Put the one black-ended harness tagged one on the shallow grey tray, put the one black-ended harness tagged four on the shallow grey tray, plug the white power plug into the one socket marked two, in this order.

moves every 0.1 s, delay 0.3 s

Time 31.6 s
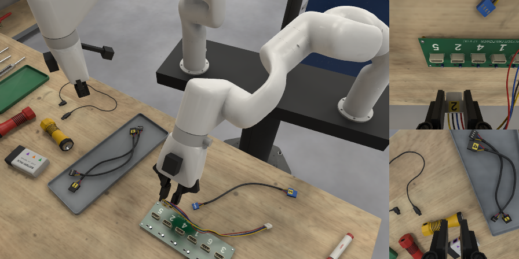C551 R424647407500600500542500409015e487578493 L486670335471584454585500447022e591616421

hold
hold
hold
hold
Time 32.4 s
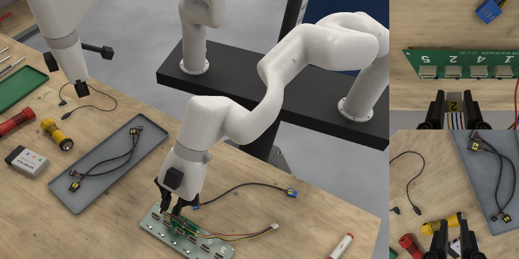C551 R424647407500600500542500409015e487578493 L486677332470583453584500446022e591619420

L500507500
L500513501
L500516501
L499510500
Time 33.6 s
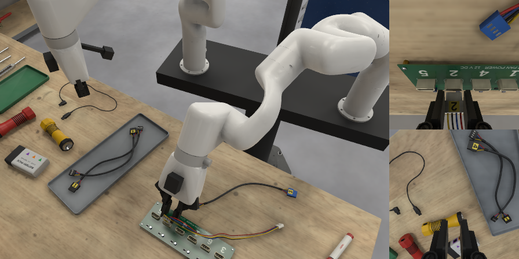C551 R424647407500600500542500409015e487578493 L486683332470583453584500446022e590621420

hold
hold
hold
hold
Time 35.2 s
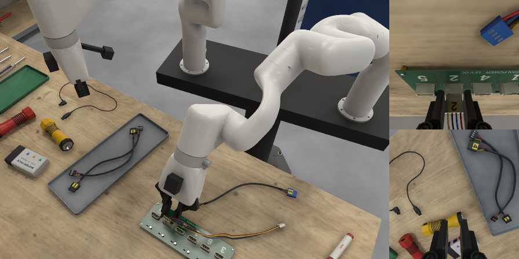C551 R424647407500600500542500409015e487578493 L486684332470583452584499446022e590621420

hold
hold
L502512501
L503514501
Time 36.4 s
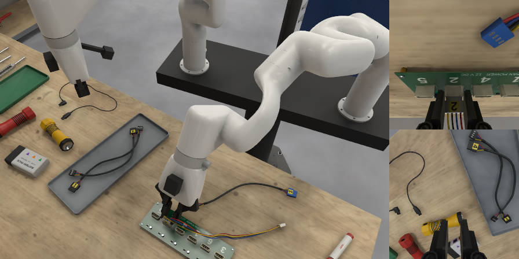C551 R424647407500600500542500409015e487578493 L486685332471583453584499446022e590622419

L506531503505500496500
L507533503505500495500
L507535504
L507536504
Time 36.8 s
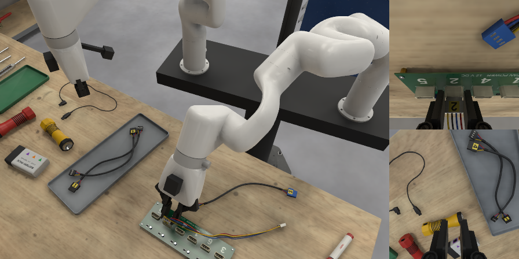C551 R424647407500600500542500409015e487578493 L486685332471583453584499446022e590622419

L507536504
hold
hold
hold
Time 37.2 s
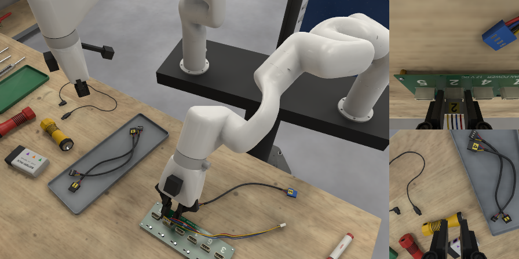C551 R424647407500600500542500409015e487578493 L485686332471583453584499446022e589623419

L506525503503500496500
L504519503502500497500
L503512502502500498500e497504502
L501505501501500499500
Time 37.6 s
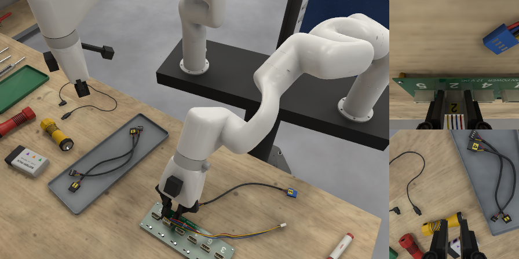C551 R424647407500600500542500409015e487578493 L486687332471583453584499446022e589623419

L500499501500500500500
L499494500499500501500
L499492500
hold
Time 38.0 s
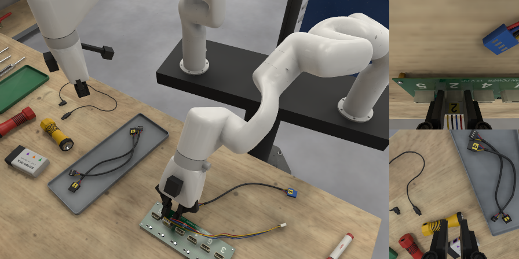C551 R424647407500600500542500409015e487578493 L486687332470583453584499446022e589623420

hold
L499496500
L500498501500500500516
L500499501
hold
L501503500
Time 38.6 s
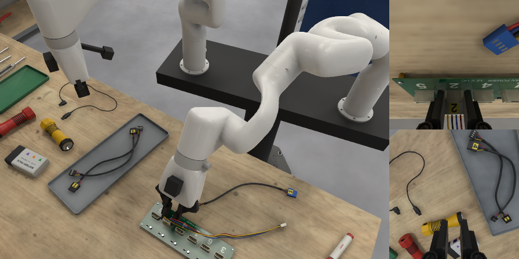C551 R424647407500600500542500409015e487578493 L486687332470583453584499446022e589622420

L501500500
L502490502
L504480505500500500522
L508473512
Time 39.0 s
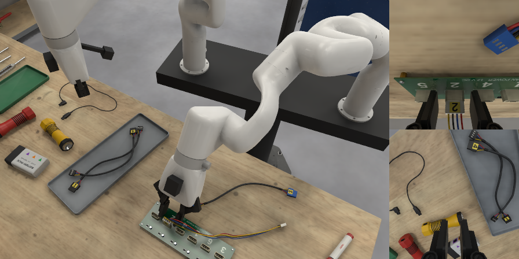C551 R424647407500600500542500409015e487578493 L486687333470583453584499446038e589622420

L514474518
L519473523
L522471523
L518474521
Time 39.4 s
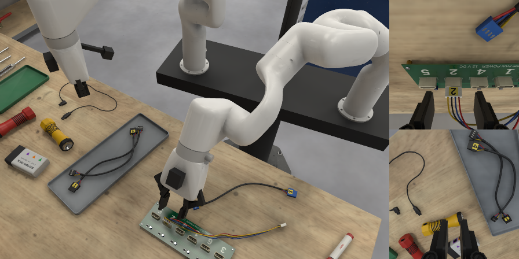C551 R424647407500600500542500409015e487578493 L488679335470583453584499446056e591615423

L513482516
L508492509
hold
hold
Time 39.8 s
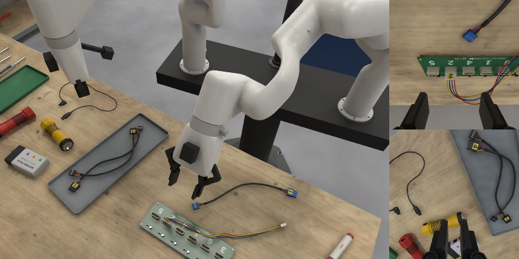C551 R424647407500600500542500409015e487579493 L495668344469582452584500446060e599600431

hold
hold
hold
hold
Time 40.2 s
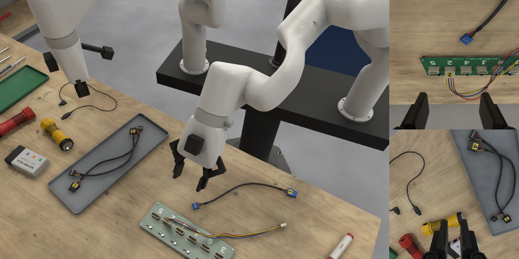C551 R424647407500600500542500409015e487578493 L497666347470583453584499446060e601597433

hold
L500500500
hold
hold
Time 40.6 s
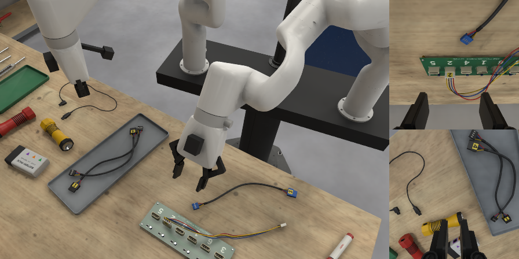C551 R424647407500600500542500409015e487578493 L497666347470583453584499446060e600597433

hold
hold
hold
hold
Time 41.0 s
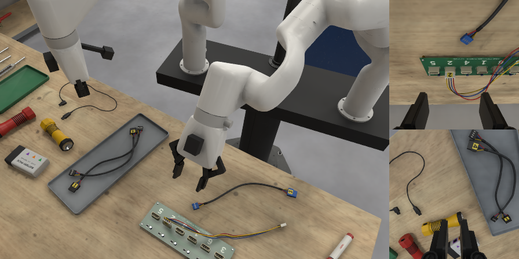C551 R424647407500600500542500409015e487578493 L497666347470583453584499446060e600597433

done
